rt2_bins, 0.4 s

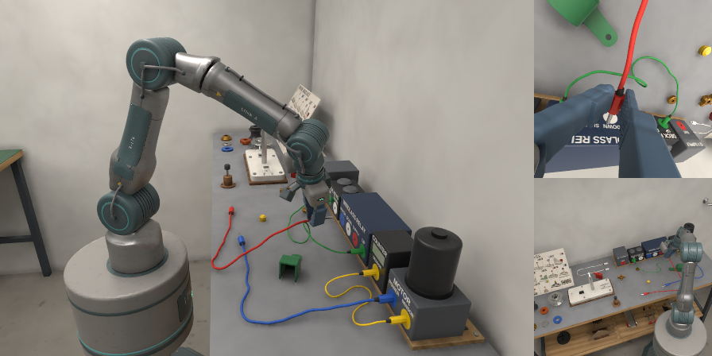R 532 -49 114, 13 35 -93, -30 91 30, 13. Base. Camera 425 -893 586, -2 92 -40, 100 2 0

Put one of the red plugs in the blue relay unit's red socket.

0 160 127 87 128 128 111 254 128 128 128
